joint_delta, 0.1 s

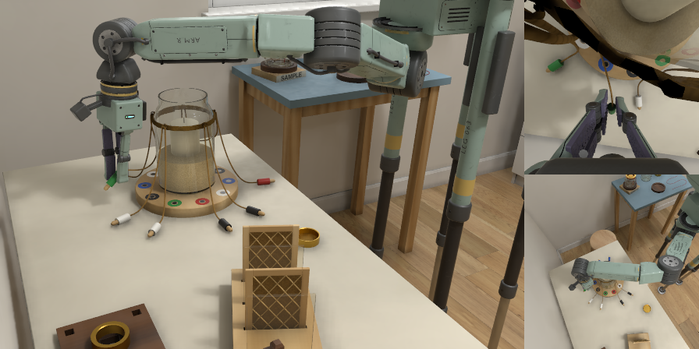R joints -40 112 101 73 70 82 -47, 857 39 71, 9 2 -100, -28 96 -1, 12. Torso joints 583. Base. Camera 965 988 522, -35 -83 -44, -92 38 2

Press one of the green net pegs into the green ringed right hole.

R488494504433417588398494 B500500500
